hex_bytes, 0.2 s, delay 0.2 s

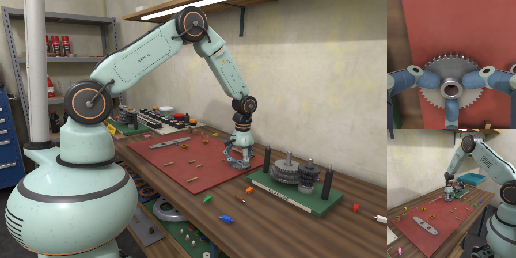R 196 428 877, 0 100 0, -14 0 99, 32, tips 0 -24 133, 20 12 132, -21 12 132. Base. Camera 1246, 0 30 95, 100 -1 0

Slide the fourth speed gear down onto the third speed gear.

800800800800800800F2F8008A47FC77A7B87FF8807B47FE800800800
